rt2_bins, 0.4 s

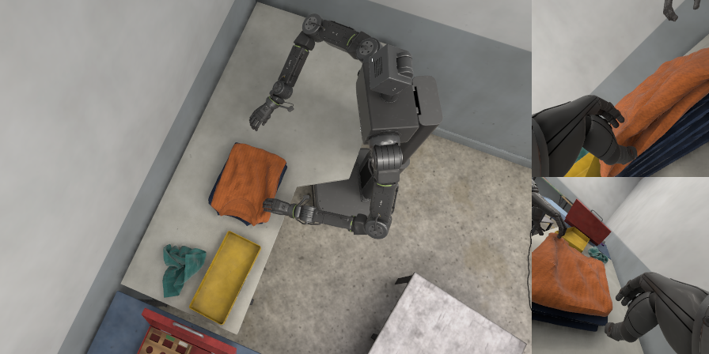R 522 -97 982, 28 24 -93, 71 60 37, 37, tips 12 15 104, 18 64 105, 3 64 105, -10 64 102, -24 66 91. L 492 254 901, 47 -19 -86, -80 31 -51, 40, tips 13 -13 105, 17 -66 105, 3 -66 105, -11 -66 102, -24 -67 92. Base. Camera 487 690 2825, 1 -28 -96, -100 6 -3

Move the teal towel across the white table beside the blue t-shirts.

0 128 128 128 128 128 128 139 128 128 128 128 128 128 128 128 128 128 128 128 128 128 128 113 141 144 132 143 136 127 128 128 128 128 128 128 128 128 128 128 128 128 128 128 128 128 128 128
